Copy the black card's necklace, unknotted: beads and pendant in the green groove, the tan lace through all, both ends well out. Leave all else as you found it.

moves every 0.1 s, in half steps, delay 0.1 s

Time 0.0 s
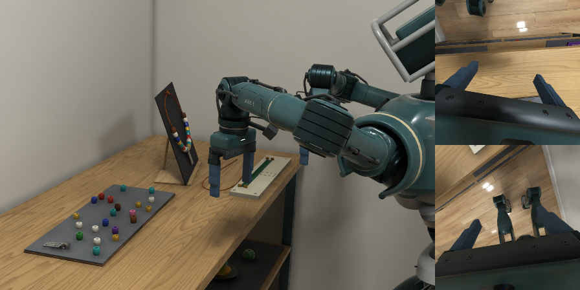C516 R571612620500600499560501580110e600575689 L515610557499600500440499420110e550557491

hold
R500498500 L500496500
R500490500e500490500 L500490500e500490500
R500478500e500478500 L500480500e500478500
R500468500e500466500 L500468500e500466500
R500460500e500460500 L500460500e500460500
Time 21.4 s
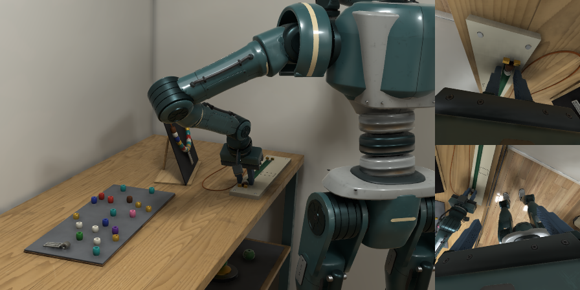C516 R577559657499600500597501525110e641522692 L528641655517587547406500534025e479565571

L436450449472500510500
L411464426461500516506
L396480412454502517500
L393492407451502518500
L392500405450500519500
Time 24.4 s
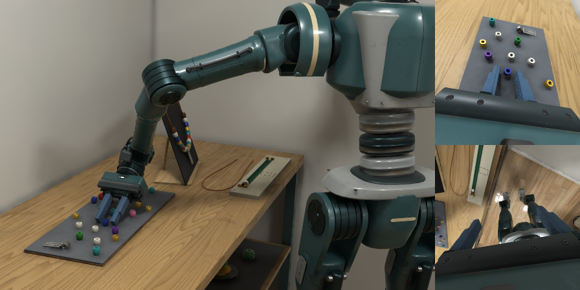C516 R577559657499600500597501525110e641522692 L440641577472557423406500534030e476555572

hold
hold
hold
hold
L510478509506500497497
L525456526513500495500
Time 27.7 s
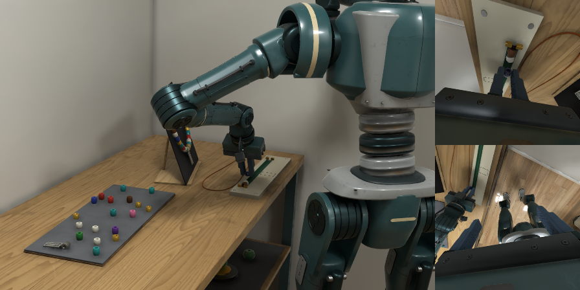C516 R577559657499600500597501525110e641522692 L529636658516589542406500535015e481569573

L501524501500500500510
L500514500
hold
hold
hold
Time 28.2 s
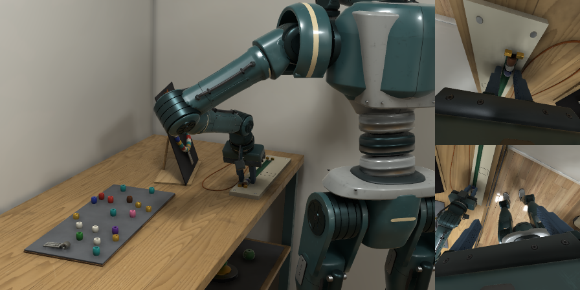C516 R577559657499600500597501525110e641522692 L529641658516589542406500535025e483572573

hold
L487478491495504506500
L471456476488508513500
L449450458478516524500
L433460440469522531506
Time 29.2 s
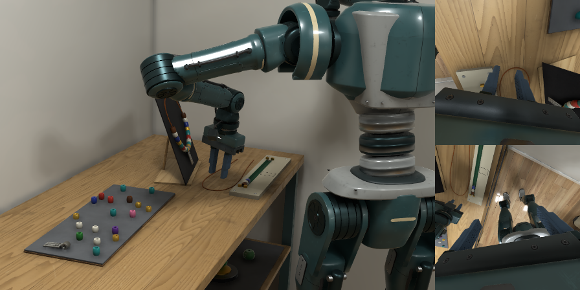C516 R577559657499600499597501525110e641522692 L505630637484599506423484561031e474552575

L422500431465524535500
L424500432465524535500
L422500431463526537500
L422502431463526537500
L424502432465524535500
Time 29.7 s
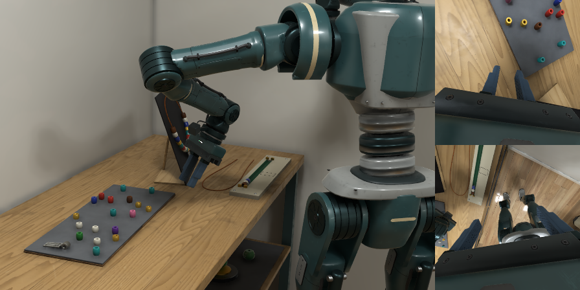C516 R577559657499600499597501525110e641522692 L484630619451585481445486582031e474548574

L424504432466524537500
L427506435467524535500
L443510450473520527500
L462510465481512518500
L479506481491506510500
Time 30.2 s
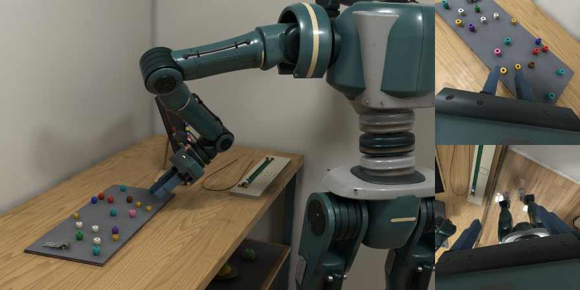C516 R577559657499600500597501525110e641522692 L466632603425561473465499594031e474549572

L494502495
hold
hold
L496524499
L494546497
L494542497
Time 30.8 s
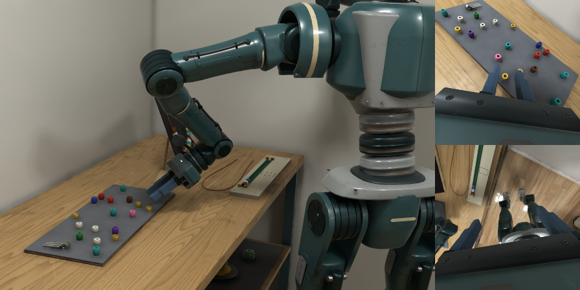C516 R577559657499600500597501525110e641522692 L464634601423558473466500594031e475551572

L496526499
hold
hold
L500502500500500500481
hold
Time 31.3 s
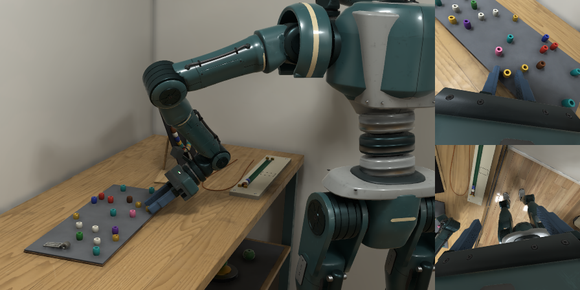C516 R577559657499600500597501525110e641522692 L463641601423558472466500594031e476556572

hold
hold
hold
hold
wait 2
L512478511505496494500
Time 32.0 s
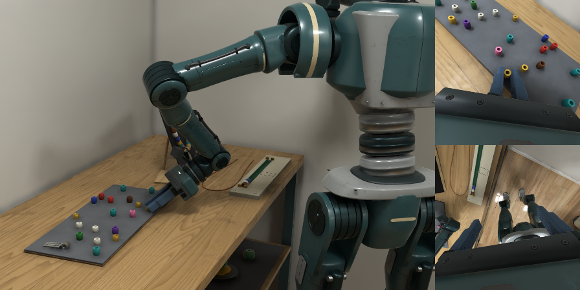C516 R577559657499600499597501525110e641522692 L463641601423557472466500594015e476556572

L528456526512492487500
L549448548523484478500
L568458562531478469500
L578476569534476463500
L581492572537476460500
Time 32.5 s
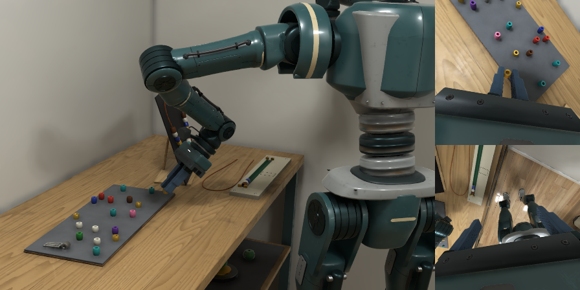C516 R577559657499600500597501525110e641522692 L475631612439576477454490588015e474548573

L581500575538474462500
L579500573537474463500
L581500572537476463500
L581500572538476462500
L582502573538476462500
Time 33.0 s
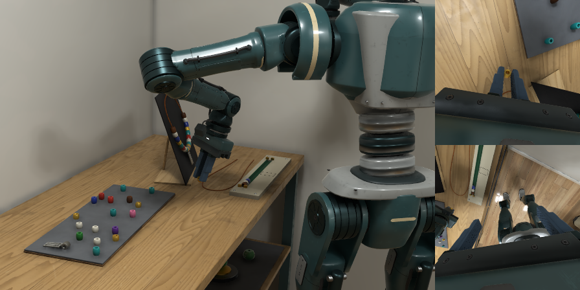C516 R577559657499600500597501525110e641522692 L497630631473596497430483570015e474549575

L581502572537476463500
L581500572537476463500
L579500573537476463500
L579506570537476463500
L576510568535476465500
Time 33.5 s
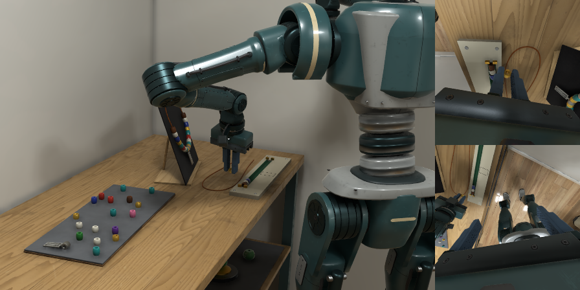C516 R577559657499600500597501525110e641522692 L518631651504596528412490547015e476557575

L562516554529482472500
L541518538522488479500
L521514519512494490500
hold
hold
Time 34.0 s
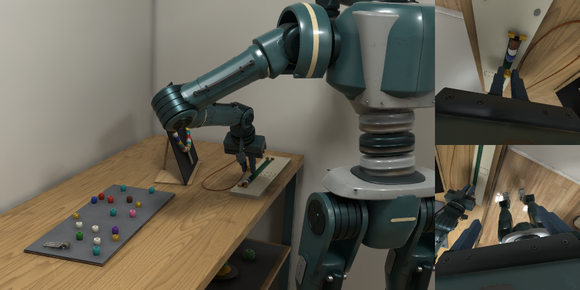C516 R577559657499600500597501525110e641522692 L530634662518586548406500535015e481569574

hold
hold
L501514499
L501528501
L501532501
L500524500499500499510
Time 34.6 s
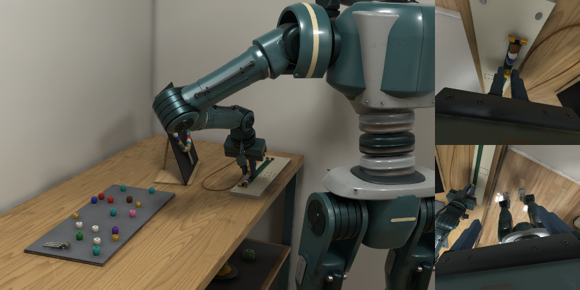C516 R577559657499600500597501525110e641522692 L530637661517586547406500535015e482571574

L500514500
L500506500
hold
hold
hold
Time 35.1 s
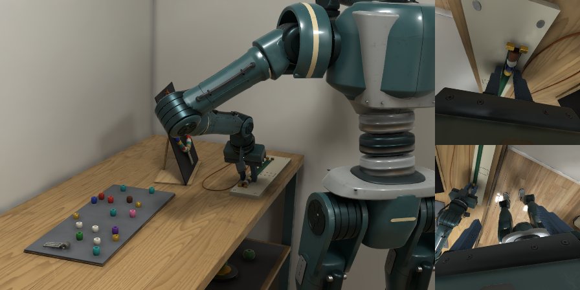C516 R577559657499600500597501525110e641522692 L530641662518587547406501535025e484573574

L489476485493500505500
L475454466485502508500
L451450438475502512500
L430462414462504517506
L420480398454506520500
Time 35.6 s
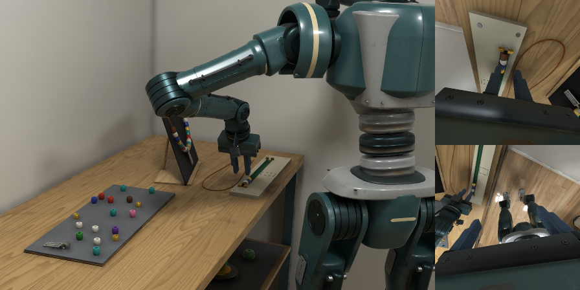C516 R577559657499600499597501525110e641522692 L523632652512593534407499536025e478562573

L411492396453506522500
L404500395453506522500
L398500398451506523500
L396500404450506525500
L390502410450504525500
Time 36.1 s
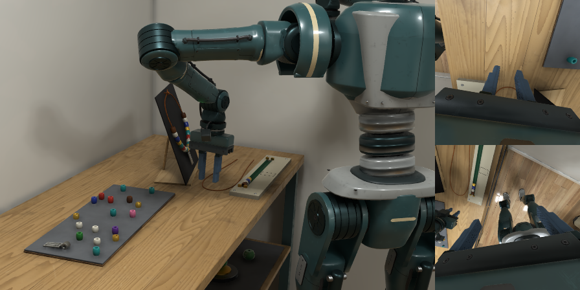C516 R577559657499600499597501525110e641522692 L498630625492599491409497542031e472536574

L385502418451504523500
L381502425451506523500
L378502431451506523500
L379502437451506523500
L377504444453506522500
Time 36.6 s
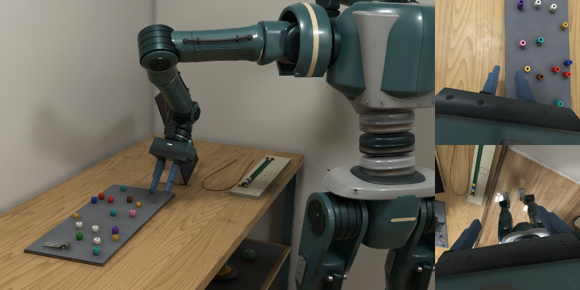C516 R577559657499600500597501525110e641522692 L467630604472582451412498547031e472537574

L383508449456506522500
L406514460464504518500
L437516474476504514500
L467510489488504508500
L490506496
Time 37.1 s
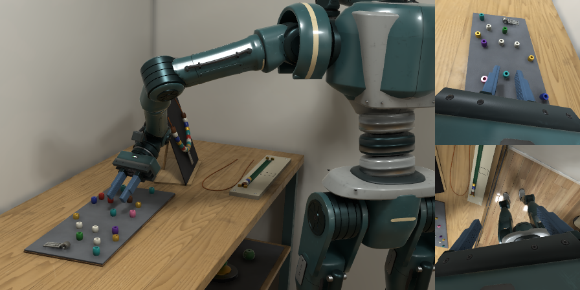C516 R577559657499600500597501525110e641522692 L443633593459558429413500550031e475553574

hold
L500502500
L500504500
L501522496
L502540491
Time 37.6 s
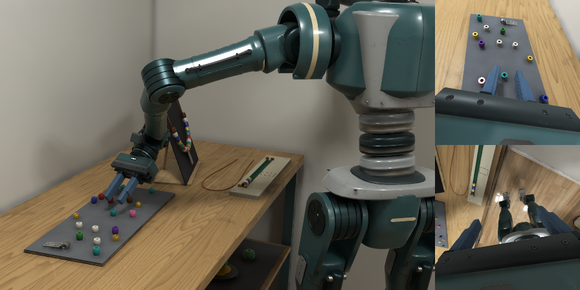C516 R577559657499600500597501525110e641522692 L442634593458557429414500550031e475555574

L501540493
L500526497
L499512499
hold
hold
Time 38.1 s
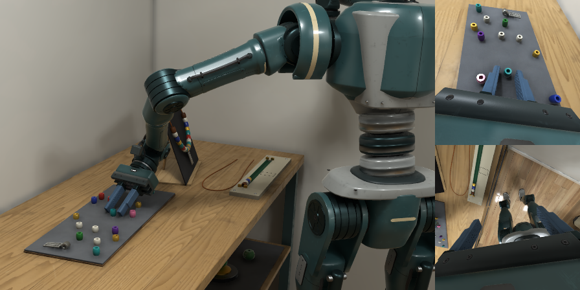C516 R577559657499600500597501525110e641522692 L442641592458557429414500550031e477561575

L500500500501500499481
hold
L500502500500500500500
hold
hold
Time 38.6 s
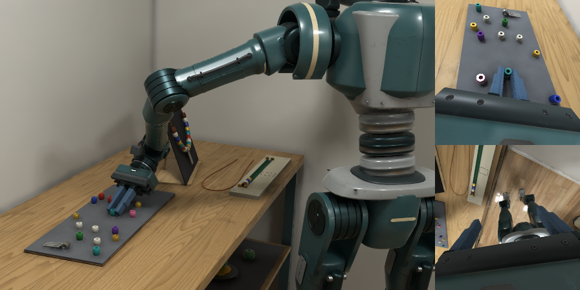C516 R577559657499600499597501525110e641522692 L442641592458557429414499550015e477560575

hold
L517476508506500497500
L540452518514498494500
L572448534526496489500
L601460547535494483500
L618476558540494480500
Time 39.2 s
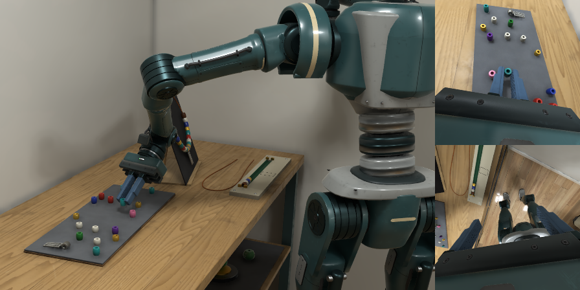C516 R577559657499600500597501525110e641522692 L451633596462566436413498550014e474550573

L624490566544494478500
L625498571546494477500
L623500576546494477500
L619500583546494477500
L617500592547494475500
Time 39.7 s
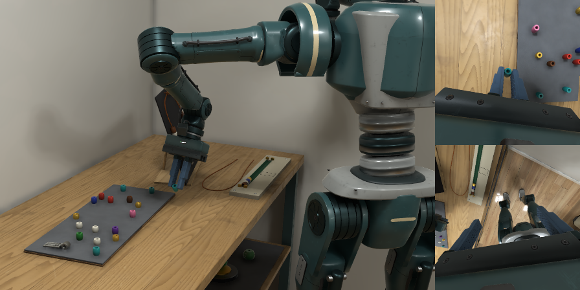C516 R577559657499600499597501525110e641522692 L483630613479592466411496545014e472538574

L613500599549494474500
L606500603549494477500
L602500611549494477500
L597500614549494477500
L591502617546494477500e540610507
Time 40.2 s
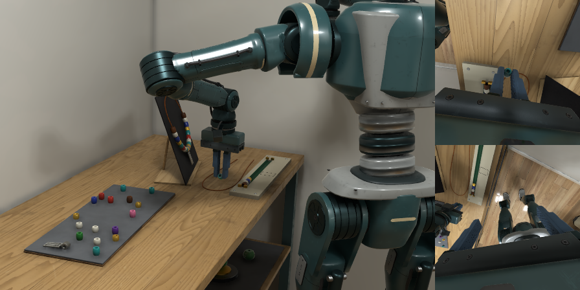C516 R577559657499600500597501525110e641522692 L512631639500600508408497539014e475553574

L585508611544494478500
L564516589536496484500
L544520562524498489500
L522514532513498495500
hold
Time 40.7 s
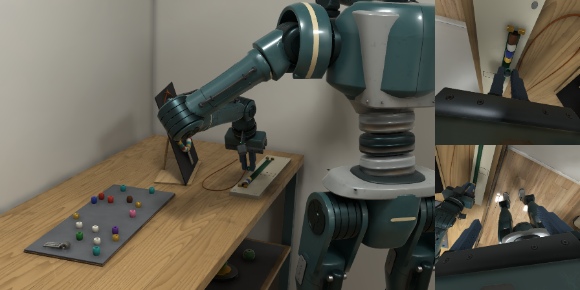C516 R577559657499600500597501525110e641522692 L531634664515590541406500535014e486577577

L501500499501500499500
L500500500
hold
L500502500
L500514500
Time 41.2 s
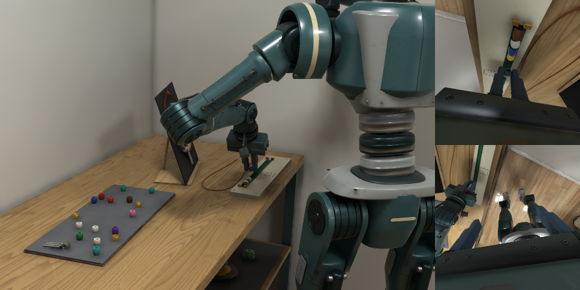C516 R577559657499600499597501525110e641522692 L532634665516589543406500534014e487578577

L500528500
L501532501
L501524501500500500510
L500514500
hold
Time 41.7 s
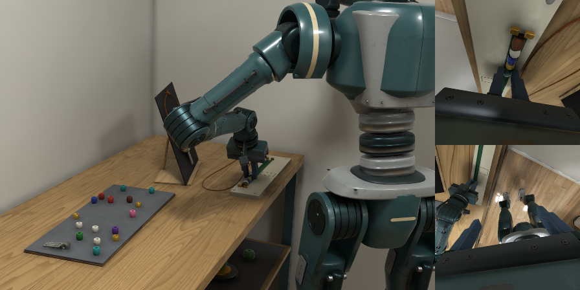C516 R577559657499600499597501525110e641522692 L532640666516589543406500534020e488581576

hold
hold
hold
L487478488497504506500
L471456473491510513500
L448452450484518523500
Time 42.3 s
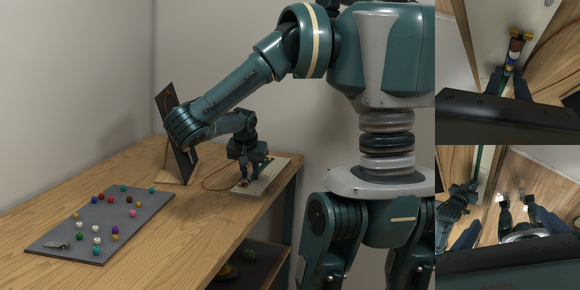C516 R577559657499600499597501525110e641522692 L531639665515590542406499535024e487579576

L429460432479526532507
L419478423475530536500
L412492421472530537500
L409500422473530538500
L408500426473532538500
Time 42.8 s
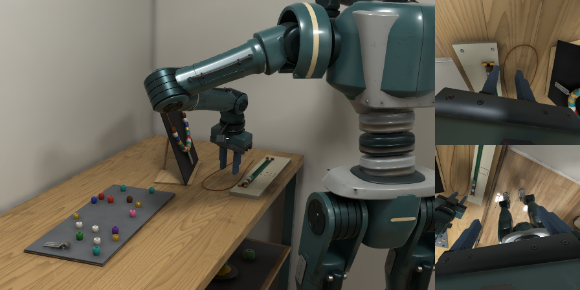C516 R577559657499600499597501525110e641522692 L513630647495597522420483557031e476557574

L407500433473532538500
L401500436473530538500
L400502440473530538500
L397502446473530538500
L395500452472532539500
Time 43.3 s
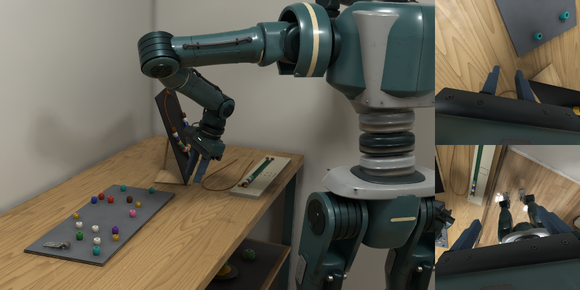C516 R577559657499600499597501525110e641522692 L487630629465593504447477582031e472539574

L392500458473532538500
L391500462473530538500
L388500465475530539500
L388504468475530539500
L393508472476530535500
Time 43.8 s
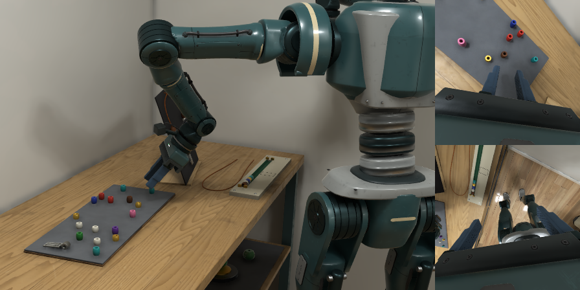C516 R577559657499600499597501525110e641522692 L458630618434575497480487597031e472534574

L417514478480524528500
L441514484487516520500
L471510493493508510500
hold
hold
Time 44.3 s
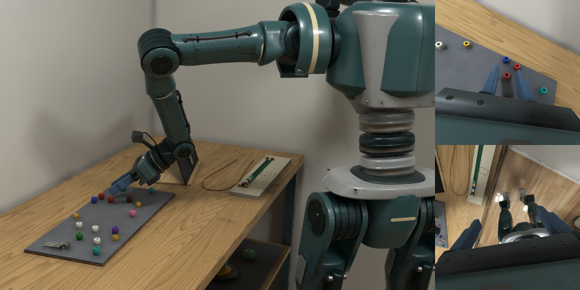C516 R577559657499600500597501525110e641522692 L438633613418558500501500600031e473539572

hold
hold
L497522503
L494540503
L494538503
L496522502501500501500
